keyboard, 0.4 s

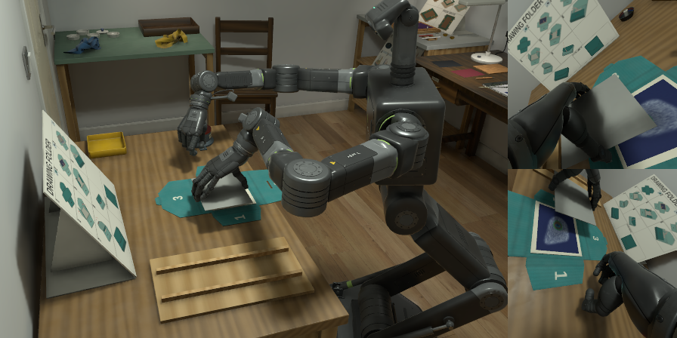R -161 735 1382, 0 100 0, -30 0 -95, 17, tips 17 24 106, 17 69 108, 6 44 74, -10 40 66, -22 39 60. L -75 721 1136, -2 100 2, 95 1 31, 96, tips 15 24 116, 21 -116 119, 4 -115 121, -13 -115 117, -27 -104 102. Base. Camera 783, 1 50 87, 100 -2 0

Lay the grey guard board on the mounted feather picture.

L> d9 f12 w70
